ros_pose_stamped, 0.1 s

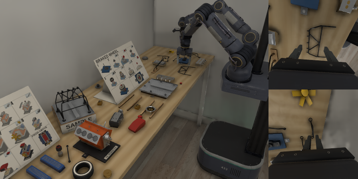R 592 -318 91, -9 -27 -96, 17 -95 26, 15. L 475 24 63, 1 0 -100, -99 -12 -1, 78. Base. Camera -53 1569 751, 47 -73 -50, -85 -53 -3
right_pose: {position: {x: 0.5920, y: -0.3177, z: 0.0908}, orientation: {x: 0.986, y: 0.078, z: -0.057, w: 0.134}}
right_gripper: {position: 0.0152}
left_pose: {position: {x: 0.4751, y: 0.0243, z: 0.0631}, orientation: {x: -0.747, y: 0.665, z: -0.002, w: 0.002}}
left_gripper: {position: 0.0780}
base: {forward: 0.0000, left: 0.0000, turn_left: 0.000}

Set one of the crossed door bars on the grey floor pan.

right_pose: {position: {x: 0.5916, y: -0.3190, z: 0.0852}, orientation: {x: 0.986, y: 0.078, z: -0.056, w: 0.135}}
left_pose: {position: {x: 0.4750, y: 0.0245, z: 0.0552}, orientation: {x: -0.747, y: 0.665, z: -0.002, w: 0.002}}
base: {forward: 0.0000, left: -0.0001, turn_left: 0.000}
